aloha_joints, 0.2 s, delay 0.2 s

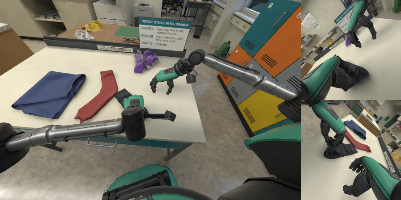R joints 62 70 -55 113 93 -60 -27, 478 -202 850, -1 -1 -100, 46 89 -1, 54, tips 15 12 125, 21 81 125, 4 81 125, -13 82 122, -27 83 110. L joints 71 20 -87 125 13 -99 84, 406 -68 831, 20 -3 -98, -97 16 -20, 2, tips 16 -36 125, 22 -52 126, 8 -53 126, -13 -48 122, -28 -49 109. Torso joints 189. Base. Head -17 41. Camera 162 -25 1227, 58 -22 -79, -29 -96 6
[1.236, 0.350, -1.519, 2.189, 0.224, -1.720, 1.467, 0.02, 0.016, -0.036, 0.125, 0.022, -0.052, 0.126, 0.008, -0.053, 0.126, -0.013, -0.048, 0.122, -0.028, -0.049, 0.109, 1.088, 1.216, -0.965, 1.980, 1.628, -1.039, -0.468, 0.56, 0.015, 0.012, 0.125, 0.021, 0.081, 0.125, 0.004, 0.081, 0.125, -0.013, 0.082, 0.122, -0.027, 0.083, 0.110, 0.189, 0.000, 0.000, 0.000, -0.300, 0.720]

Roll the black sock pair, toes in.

[1.238, 0.334, -1.459, 2.165, 0.307, -1.750, 1.450, 0.00, 0.020, -0.076, 0.103, 0.019, -0.028, 0.114, 0.005, -0.040, 0.119, -0.012, -0.048, 0.121, -0.028, -0.049, 0.109, 1.088, 1.216, -0.965, 1.980, 1.628, -1.038, -0.469, 0.56, 0.015, 0.012, 0.125, 0.021, 0.081, 0.125, 0.004, 0.081, 0.125, -0.013, 0.082, 0.122, -0.027, 0.083, 0.110, 0.189, 0.000, 0.000, 0.000, -0.299, 0.720]
